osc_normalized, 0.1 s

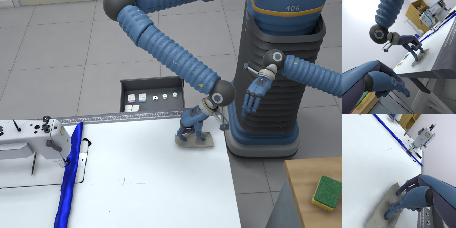R 654 -423 126, 1 3 -100, 6 -100 -3, 31, tips 16 8 144, 14 74 143, 6 35 79, -9 31 70. L 554 -225 137, 47 -27 -84, -73 42 -55, 3, tips 16 -28 144, 15 -58 143, 6 -34 81, -9 -31 70. Camera 1383 -429 1148, -64 -6 -77, -3 100 -5

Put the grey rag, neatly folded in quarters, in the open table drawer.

[-0.004, -0.001, -0.012, 0.000, 0.000, 0.000, 0.47, 0.000, 0.000, 0.000, 0.006, -0.001, -0.001, 0.000, 0.000, 0.000, 0.000, 0.000, 0.000, 0.000, 0.000, 0.000, 0.000, 0.000, 0.000, 0.96, 0.000, 0.000, 0.000, 0.000, 0.000, 0.000, 0.000, 0.000, 0.000, 0.000, 0.000, 0.000]
